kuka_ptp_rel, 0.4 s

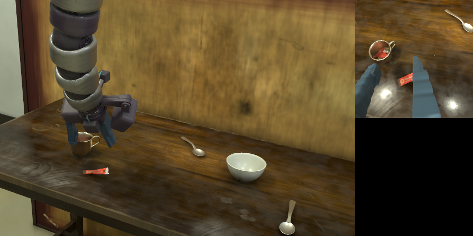R joints -17 23 24 29 -61 -10 145, 523 216 88, 34 55 -76, 89 -45 8, 85. Torso joints 315. Camera 306 -834 592, 34 86 -37, 94 -34 6

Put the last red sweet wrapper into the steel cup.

PTP_REL {A1 8.85, A2 3.64, A3 -8.10, A4 -2.97, A5 -16.78, A6 -3.94, A7 14.32}
GRIP(90.7)
SET_torso({t1 1.2})
